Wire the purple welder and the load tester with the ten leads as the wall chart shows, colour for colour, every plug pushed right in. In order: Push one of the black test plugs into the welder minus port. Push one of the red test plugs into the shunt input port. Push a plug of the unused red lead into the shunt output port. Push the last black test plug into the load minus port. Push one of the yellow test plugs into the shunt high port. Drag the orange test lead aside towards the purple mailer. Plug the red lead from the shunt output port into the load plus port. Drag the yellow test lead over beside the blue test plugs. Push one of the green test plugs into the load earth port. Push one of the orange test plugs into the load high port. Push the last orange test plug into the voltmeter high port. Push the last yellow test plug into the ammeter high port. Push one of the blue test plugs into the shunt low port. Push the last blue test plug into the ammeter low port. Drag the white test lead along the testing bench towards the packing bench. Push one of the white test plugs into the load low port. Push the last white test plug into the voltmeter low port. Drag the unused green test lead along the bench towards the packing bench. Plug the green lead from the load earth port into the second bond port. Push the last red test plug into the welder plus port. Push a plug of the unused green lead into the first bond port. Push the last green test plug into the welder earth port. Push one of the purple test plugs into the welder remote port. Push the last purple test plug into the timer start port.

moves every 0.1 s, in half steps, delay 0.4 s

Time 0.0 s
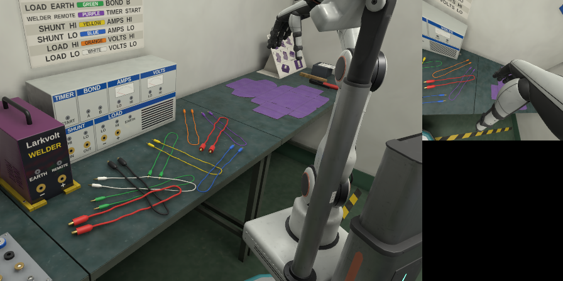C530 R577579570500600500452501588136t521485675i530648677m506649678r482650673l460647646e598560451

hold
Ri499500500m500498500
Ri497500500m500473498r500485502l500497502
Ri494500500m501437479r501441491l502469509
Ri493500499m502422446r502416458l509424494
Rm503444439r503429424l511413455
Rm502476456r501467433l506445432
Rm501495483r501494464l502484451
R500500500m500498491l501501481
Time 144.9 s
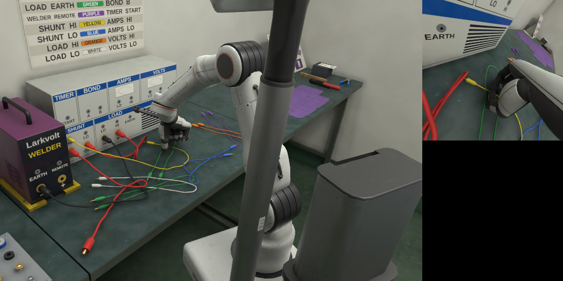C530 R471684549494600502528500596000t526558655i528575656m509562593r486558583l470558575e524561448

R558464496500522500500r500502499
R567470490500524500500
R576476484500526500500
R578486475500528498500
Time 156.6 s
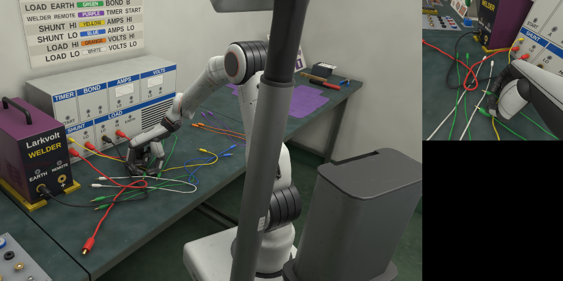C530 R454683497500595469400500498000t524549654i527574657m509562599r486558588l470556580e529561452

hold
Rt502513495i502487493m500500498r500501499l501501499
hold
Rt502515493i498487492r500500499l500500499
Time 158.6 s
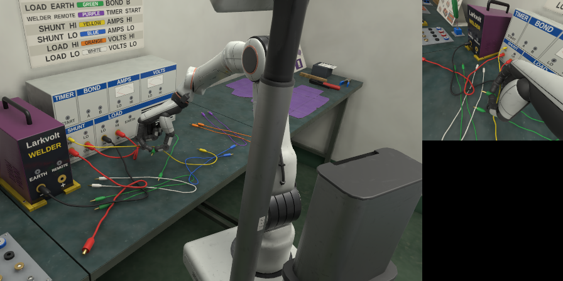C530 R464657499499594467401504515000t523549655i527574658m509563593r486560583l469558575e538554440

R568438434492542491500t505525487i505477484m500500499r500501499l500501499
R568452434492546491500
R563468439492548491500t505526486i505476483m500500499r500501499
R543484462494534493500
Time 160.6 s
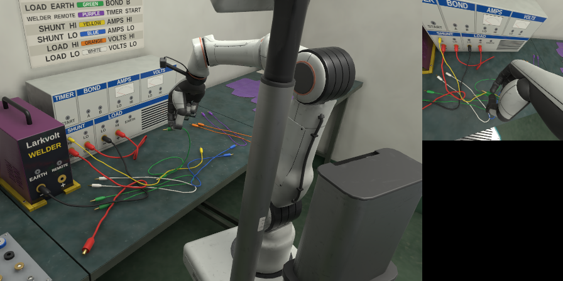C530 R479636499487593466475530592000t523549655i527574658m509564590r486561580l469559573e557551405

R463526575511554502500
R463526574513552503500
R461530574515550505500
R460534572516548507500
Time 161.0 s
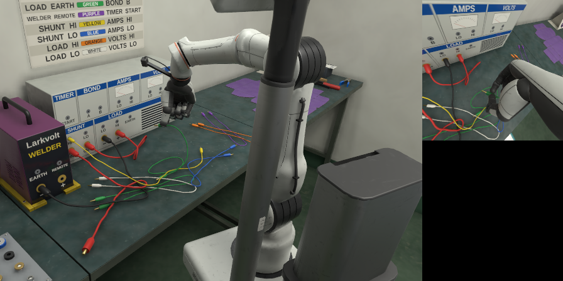C530 R470642515479594474512529595000t523549655i527574658m509564590r486561580l469559573e548550419

R464540563514540507500
R468542552513530505500
R475540536509518504500
R482532520505508503500
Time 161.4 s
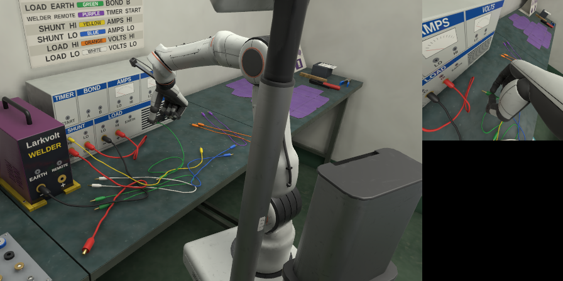C530 R460648533470595492547522586000t523549655i527574658m509564590r486561580l469559573e536553431

R493516508
R500504500
hold
hold
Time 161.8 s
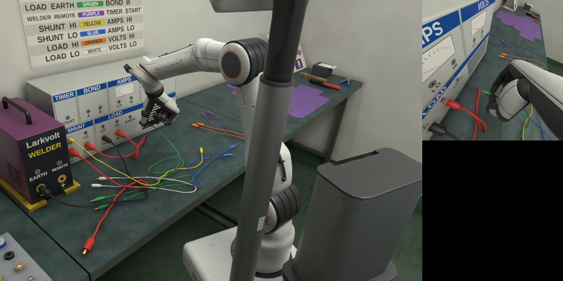C530 R453657543467594504561518577000t523549655i527574658m509564590r486561580l469559573e526557441

hold
hold
hold
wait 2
R504496499
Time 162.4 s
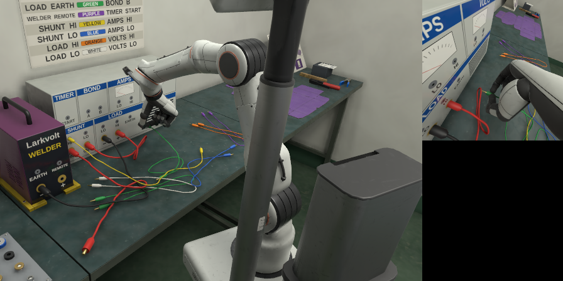C530 R453659544466594505562518577000t523549655i527574658m509564590r486561580l469559573e525558442

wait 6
R490498510502500502500
R476500522505500503500
R466500530505500505500
R461500535506498507500
R464498532503498505500
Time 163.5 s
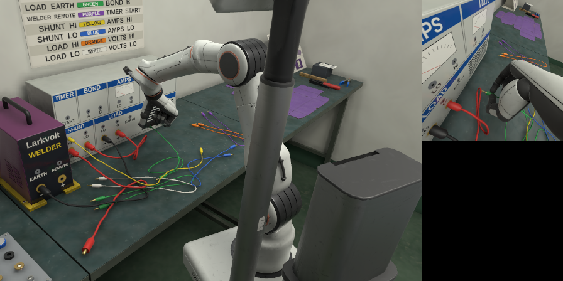C530 R453658544466594505562518577000t523549655i527574658m509564590r486561580l469559573e525558442

R471498527503500505500
R481498518
R488498511
hold
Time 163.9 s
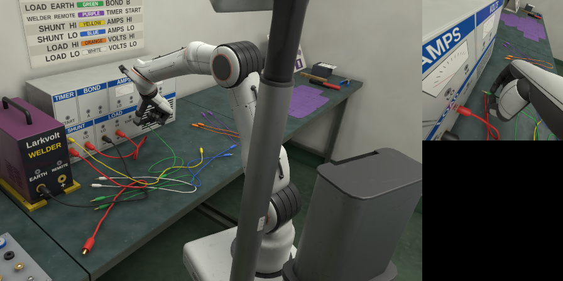C530 R445659550463593508561517578000t523549655i527574658m509564590r486561580l469559573e520561446

R500498500
hold
hold
R500498500
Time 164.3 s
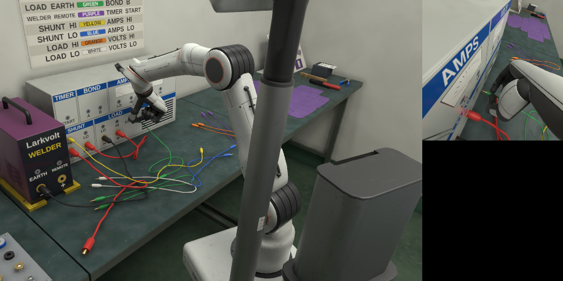C530 R440659555462592509560518578000t523549655i527574658m509564590r486561580l469559573e517564450

R497498503
R493498506
R493498506
R493496506
R495498505
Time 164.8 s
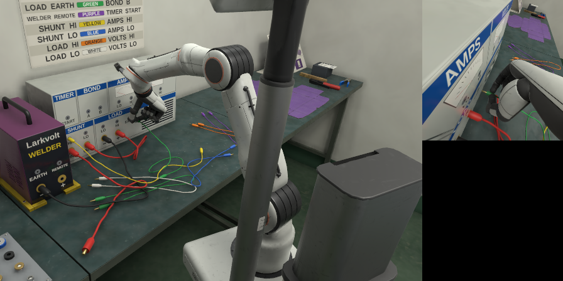C530 R440659555461592509560518578000t523549655i527574658m509564590r486561580l469559573e517564450

R495498505
hold
hold
hold
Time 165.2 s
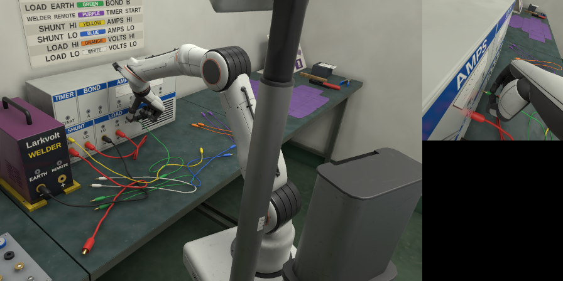C530 R438659557461592509560518578000t523549655i527574658m509564590r486561580l469559573e515565451

hold
hold
hold
R500496500
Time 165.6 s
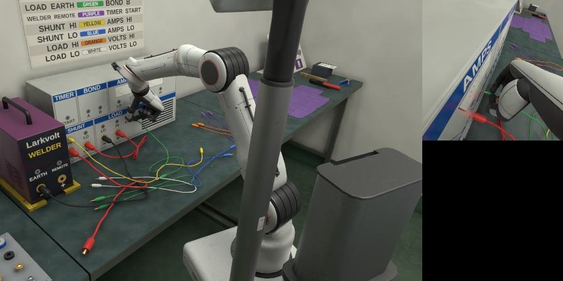C530 R437659557462592509560518578000t523550655i526574658m509564590r486561580l469559573e514566452

R497496503
R495496505
R495496505
R495498505500502500500
R495498505500506500500
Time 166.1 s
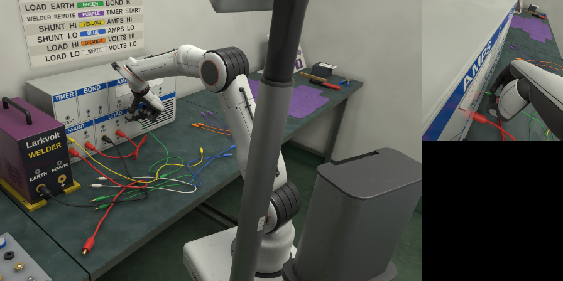C530 R437659557461592509560518578000t523550655i526574658m509564590r486561580l469559573e514566452

R493496506500508500500
R490496508500508500500
R490498508500508500500
R490498508500508498500
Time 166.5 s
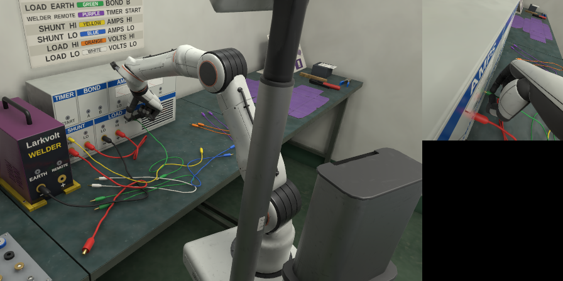C530 R435659558462592509561518577000t523550655i526574658m509564590r486561580l469559573e513567453

R491498508500508498500
R493498508500504500500
R493500508
hold
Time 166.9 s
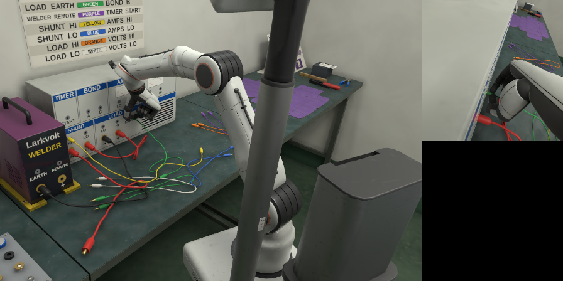C530 R434659559463592511565518574000t521550655i526574658m509564590r486561580l469559573e511569454

hold
R497500505500494500500t504516493i503485491m500500499
R498500502502488502500t500502499i500498499m500500499
R500500502502488502500t500499500i500501500m500500501
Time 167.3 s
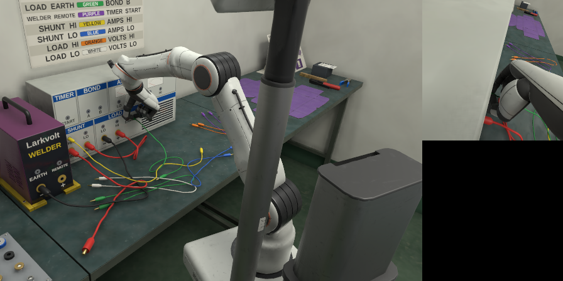C530 R434659559463592512568518571000t521550655i526574658m509564590r486561580l469559573e510570455

R504500499500490502500t500498500i499502500m500500501
R506502499500492500500t500497500i500502500
R507498496t500497500i499503500
R518476490t501493500i498511500m500498504r500499502l501498503
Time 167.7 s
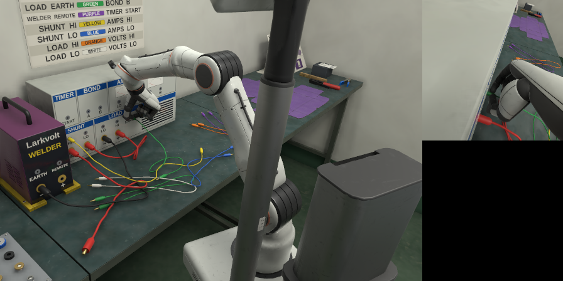C530 R434658560462592511564517575000t521550655i526574658m510564589r486561580l469559573e511569454

R535456484t503491500i499512499m500499505r500497508l500499505
R556456486500498500500t503495500i499509499m500496507r500499506l501496506
R571478497500494498500t502501500m499499510r500499503l501498507
R586496529501490496500t501505500m499500509r500497505l501499506
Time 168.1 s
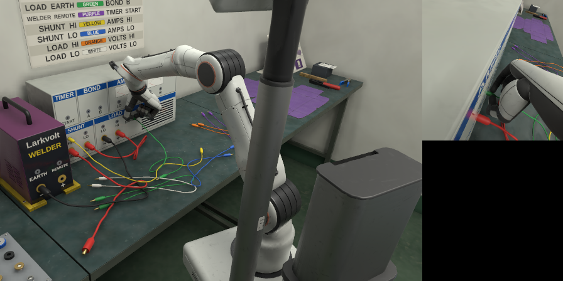C530 R435658559462592509560517578003t521546655i526578658m510564590r486561580l469559573e513568454

R600510558501488494500t501505500r500497505
R606518573503486493500m500501503r500499506l500500503
R609520577505486493500r500500503
R613522576504486491500r500501502
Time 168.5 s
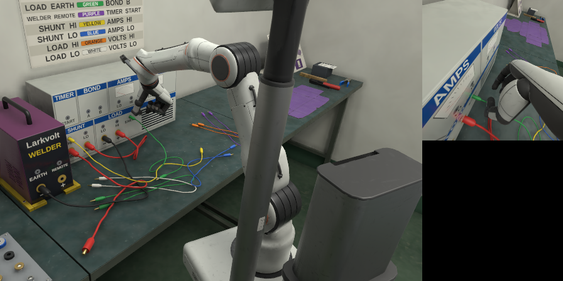C530 R447651558462592508558516580012t524541655i525588657m509561601r486559587l470555580e521562448

R612526574505488493500
R614528576509488494500
R612526574509488496500
R610526573511492496500
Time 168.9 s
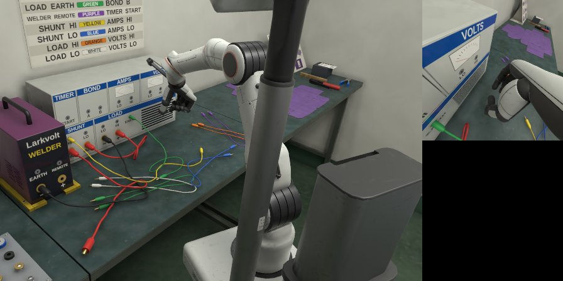C530 R470656574466594506549513586009t524545655i525589657m509562605r486557593l469555584e528561453

R607528569513494495500
R585538553511496496500
R559546538509498496500
R527546523
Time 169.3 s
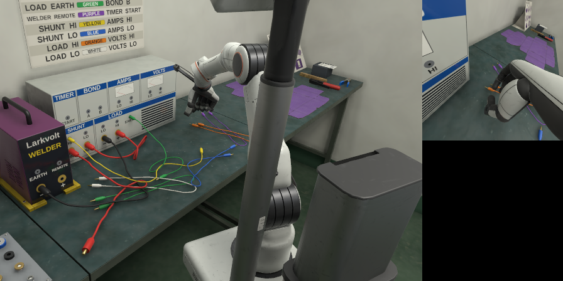C530 R494662590469595506541507591009t524545655i525589657m509562605r486557594l469555584e534564461

R506536509
R496520501
hold
hold
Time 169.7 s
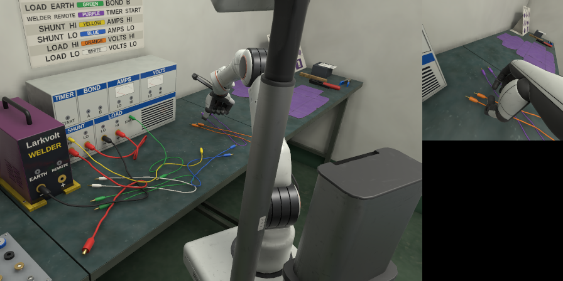C530 R511671601471595511538501593009t524545655i525589657m509562605r486557594l469555584e539568468

hold
hold
hold
hold
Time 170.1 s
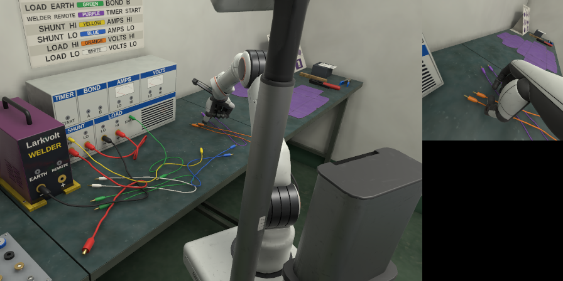C530 R510675602472595512538500592009t524545655i525589657m509562605r486557594l469555584e539570471

hold
hold
R500498498
R498498498
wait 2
R502498498
R500500498
R489510504500502502500
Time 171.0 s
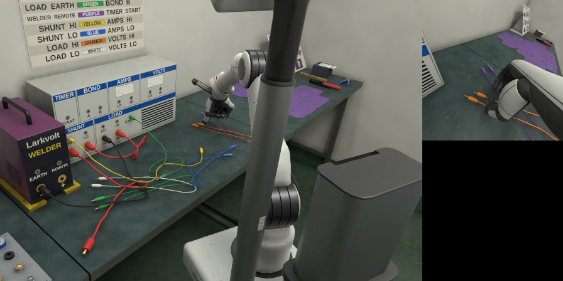C530 R510675602472595512538500592009t524545655i525589657m509562605r486557594l469555584e539570471

R478520511500504502500
R472526514500504500500
R474522514500504500500
R485518507500504500500
R497514503
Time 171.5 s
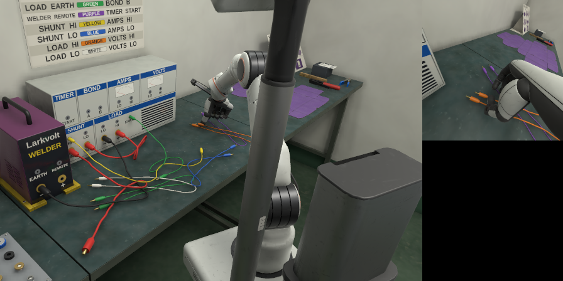C530 R508677603471595512539500592009t524545655i525589657m509562605r486557594l469555584e538571471

R506508509
R512504520
R514502526
R513502522
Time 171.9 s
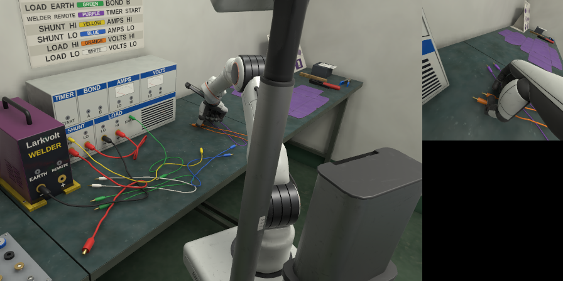C530 R504682605472595513542500591009t524545655i525589657m509562605r486557594l469555584e535575476

R506500509
R502500498
R499498494
hold
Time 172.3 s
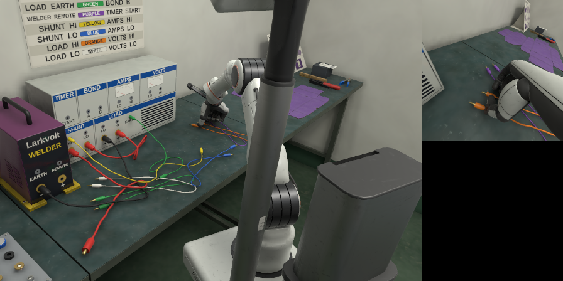C530 R506683610472595513542500591009t525545655i525589657m509562605r486557594l469555584e536578478

hold
hold
hold
hold
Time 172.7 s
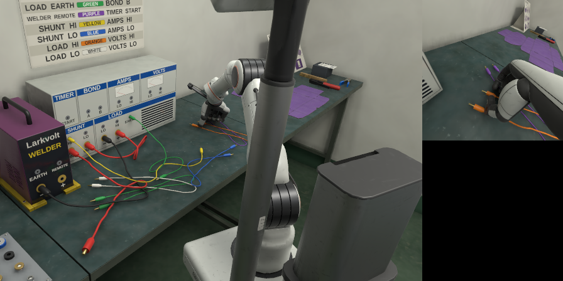C530 R506683610472595513542500591009t525545655i525589657m509562605r486557594l469555584e536578479

R497500497
R494502493t500502500i501497500
Rt500505500i501494500
R499502496
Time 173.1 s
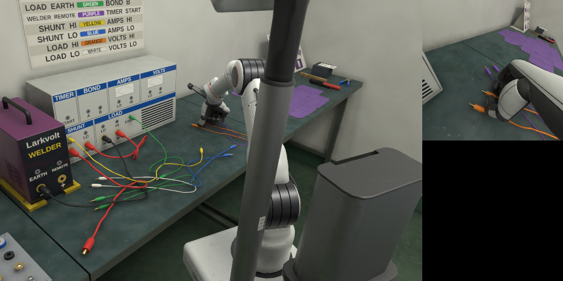C530 R506683610472595513542500591009t525545655i525589657m509562605r486557594l469555584e536578479

Ri500495500
Rt500502500i500495500
Rt499502500i500495500
Rt500498500i501495500
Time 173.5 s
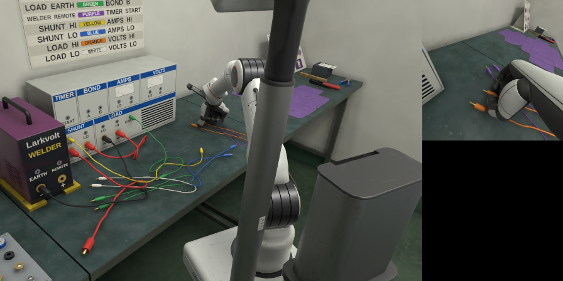C530 R506684609472595513542500591004t525548655i526585657m509562605r486557594l469555584e536578479

Ri500498500
Rt501509496i502491495m500500498r500500498l501500499
Rt502519491i503483489m500500495r500500496l501501496
Rt503526487i505477485r500500496
